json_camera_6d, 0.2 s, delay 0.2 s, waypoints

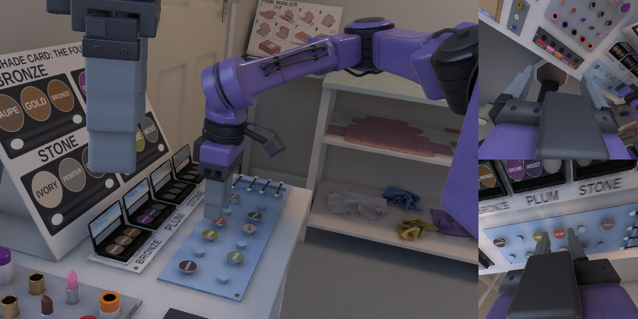R -38 79 792, -11 92 37, 26 -33 91, 36. L -87 -24 344, -10 92 37, -13 -38 92, 94. Base. Camera 409, 10 -92 -37
{"right": {"position": [-0.038, 0.079, 0.792], "rotation": [-0.958, -0.200, 0.204, 0.262, -0.334, 0.905], "gripper": 0.036}, "left": {"position": [-0.087, -0.024, 0.344], "rotation": [-0.986, -0.046, -0.157, -0.128, -0.381, 0.916], "gripper": 0.094}, "base": [0.000, 0.000, 0.000]}

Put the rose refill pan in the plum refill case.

{"right": {"position": [-0.033, 0.083, 0.793], "rotation": [-0.957, -0.194, 0.214, 0.269, -0.330, 0.905], "gripper": 0.036}, "left": {"position": [-0.087, -0.023, 0.344], "rotation": [-0.986, -0.047, -0.158, -0.129, -0.380, 0.916], "gripper": 0.094}, "base": [0.000, 0.000, 0.000]}
